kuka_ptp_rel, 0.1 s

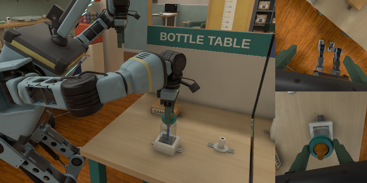R joints 134 36 -90 76 -83 97 -124, 614 -245 139, 3 0 -100, -27 -96 -1, 54. L joints 163 43 -87 108 129 -108 72, 387 193 319, 0 0 -100, 0 -100 0, 110. Torso joints 330. Base. Camera 530 -936 540, -4 91 -40, 100 5 1

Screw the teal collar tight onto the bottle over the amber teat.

R: PTP_REL {A1 0.98, A2 0.04, A3 -1.06, A4 0.08, A5 0.86, A6 -0.42, A7 5.28}
R: GRIP(50.8)
L: PTP_REL {A1 0.27, A2 -0.11, A3 0.13, A4 -0.24, A5 0.17, A6 -0.23, A7 0.02}
SET_torso({t1 -2.1})
